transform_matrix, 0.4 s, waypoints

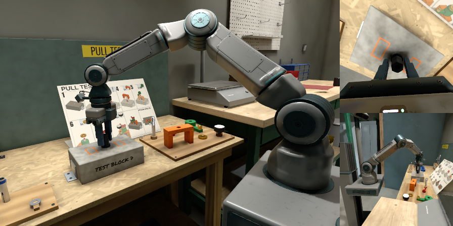R 607 231 86, 2 -1 -100, 40 -92 1, 38. Base. Camera -7 603 355, 62 -74 -25, -77 -64 -2
matrix: 0.917 0.400 0.017 0.607 0.400 -0.917 -0.007 0.231 0.013 0.013 -1.000 0.086; gripper: 0.038
base: 0.000 0.000 0.000

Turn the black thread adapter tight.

matrix: 0.919 0.394 0.016 0.607 0.395 -0.919 -0.006 0.230 0.013 0.012 -1.000 0.086; gripper: 0.000
